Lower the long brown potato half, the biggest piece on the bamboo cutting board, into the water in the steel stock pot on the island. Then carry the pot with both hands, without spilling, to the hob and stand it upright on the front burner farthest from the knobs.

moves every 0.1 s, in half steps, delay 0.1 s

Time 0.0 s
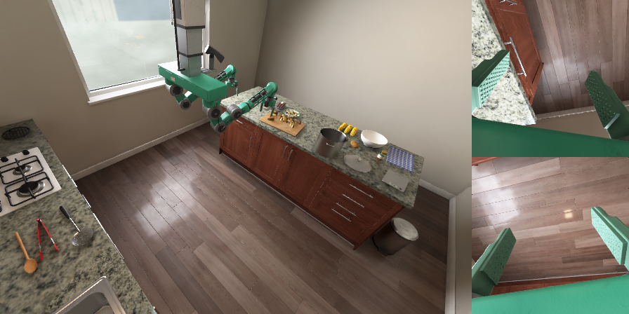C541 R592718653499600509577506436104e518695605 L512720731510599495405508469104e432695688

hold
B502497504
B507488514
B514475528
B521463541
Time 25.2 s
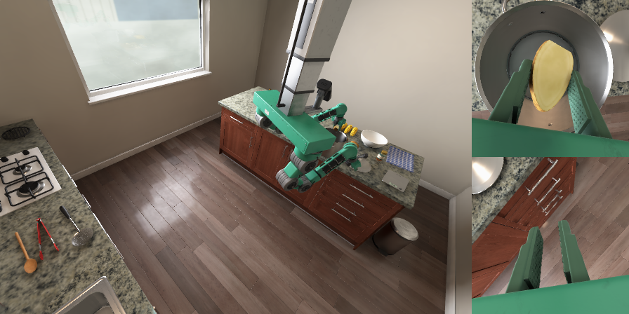C541 R745735505560579512519501402022e636739467 L756729629535591521550501413045e647698590

L499522499
L500544497
L499572496499500499500
L499590496
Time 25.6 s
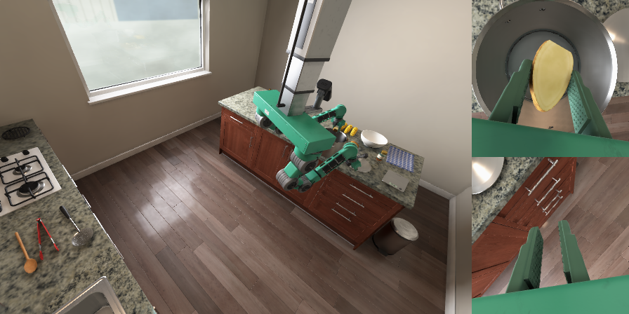C541 R745735505560579512519501402022e636739467 L756734629535591521550501413045e646701590

L499602499
L501600499500502500500
L501602499
L500598500
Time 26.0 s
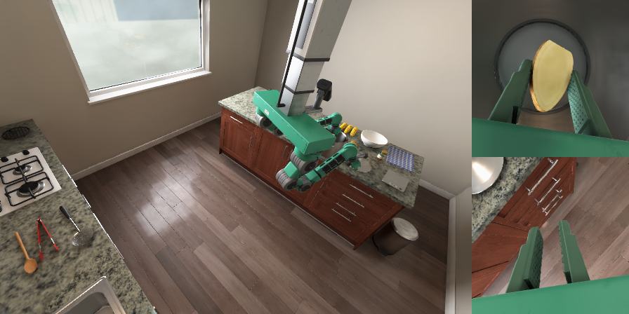C541 R745735505560579512519501402022e636739467 L756754628535591520550500413045e644711589

L499592499
L500580500
L501566499
L501550499
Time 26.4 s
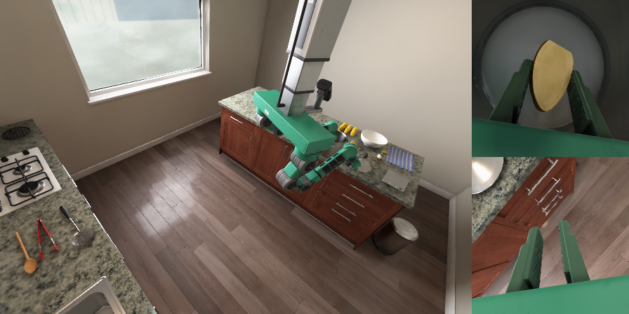C541 R745735505560579512519501402022e636739467 L756773628535591520549500413045e643716589

L500540500
L500536500500500500519
L501520501
hold
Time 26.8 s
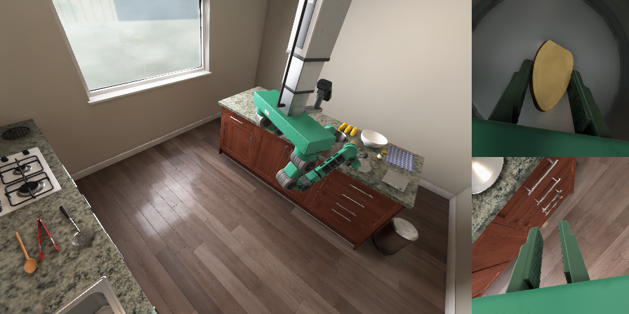C541 R745735505560579512519501402022e636739467 L756783628536591520549500413045e643716589

hold
hold
hold
hold
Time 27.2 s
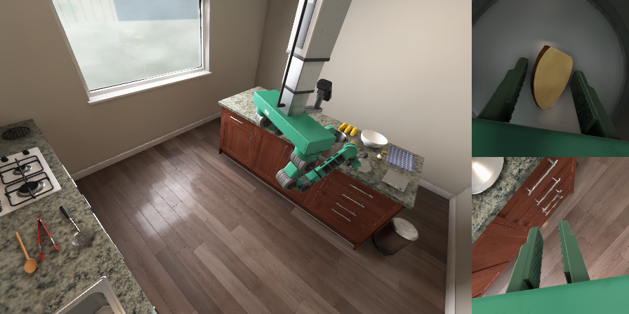C541 R745735505560579512519501402022e636739467 L756784628536591520549500413060e643716589

hold
hold
hold
hold
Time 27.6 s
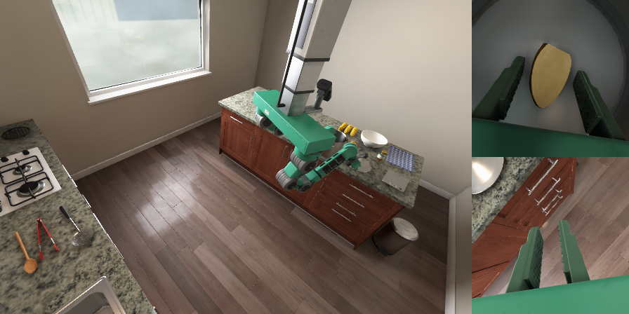C541 R745735505560579512519501402022e636739467 L756784628536591520549500413064e643716589

hold
R501498521 L500480500
R504494547500498500514 L500458500
R507490581500496497500 L501426501
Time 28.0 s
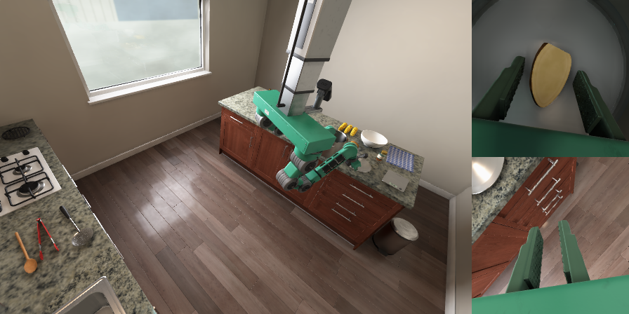C541 R745735506560579512519501402022e636739468 L756782628535591520549500413064e643716589

R508488605500496497500 L501406501500500500472e501494501
R510490623500494497500 L501388501e504482501
R511490633501492496500 L501380501e508470503
R511490636501492496500 L501374501501502496500
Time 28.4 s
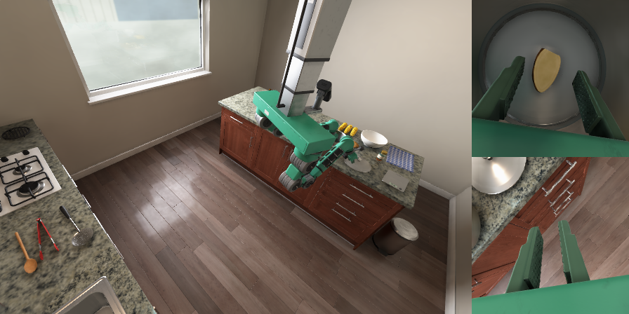C541 R747733526561578514522500403022e643737475 L756764628536591520549500413064e643715589

R510494637501492496500 L497378506504506493500
R511494636501492496500 L483388520507510487500
R513496637501490496500 L466400537508512483500
R510498637501490496500 L442440558508512480500
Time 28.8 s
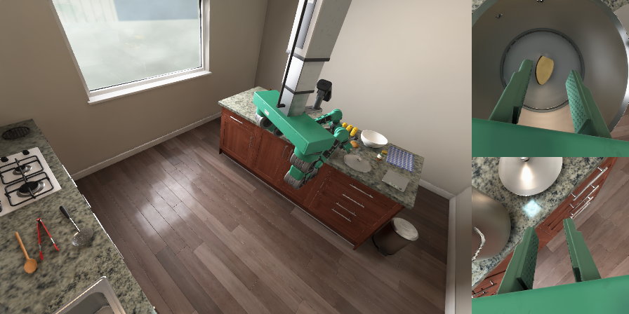C541 R749731555562576517528500404036e650731489 L755738629542588521546500411040e643712590

R508502636503492497500 L425474572508514480500
R508504624503494497500 L421506574507512484500
R508504607503496497500 L432512565506510486500
R508502579 L450514547504506490500
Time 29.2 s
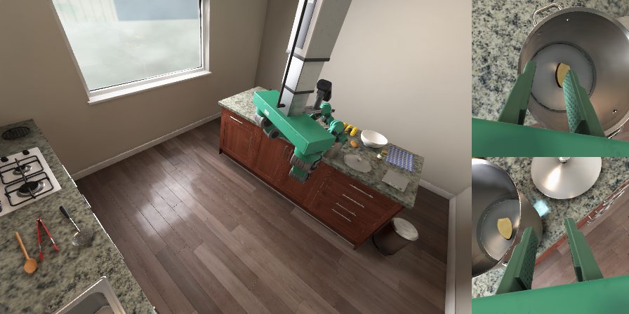C541 R751731583562575521533500405036e656722503 L741730643556580522537500407036e631725595

R506502551501498499500 L466510531503504494500
R504502524 L486506514
L494504506
L500500500
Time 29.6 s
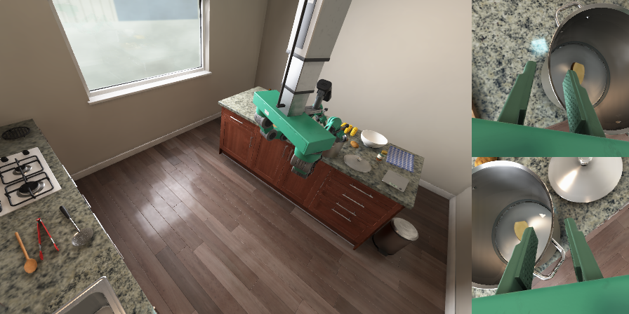C541 R752732595563575522534500406036e658716510 L733732650560577522534500406036e624731597

hold
R503502500 L503502500
R511512503 L510512501
R521524504 L518526504
